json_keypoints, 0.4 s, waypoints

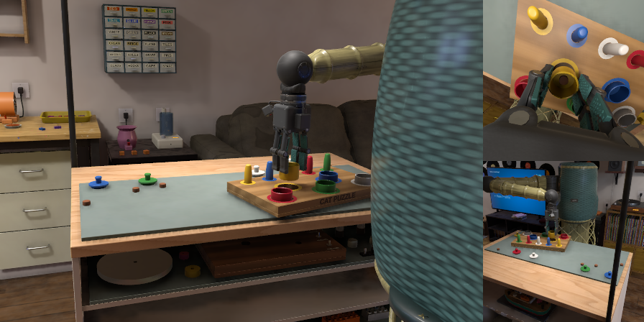R 566 -121 101, 0 0 -100, -6 -100 0, 47. Camera -240 675 380, 76 -61 -24, -62 -79 2
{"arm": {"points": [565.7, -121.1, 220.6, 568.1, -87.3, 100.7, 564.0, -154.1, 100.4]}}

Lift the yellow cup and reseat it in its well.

{"arm": {"points": [566.4, -120.0, 213.1, 568.5, -91.1, 93.2, 565.1, -147.8, 92.9]}}
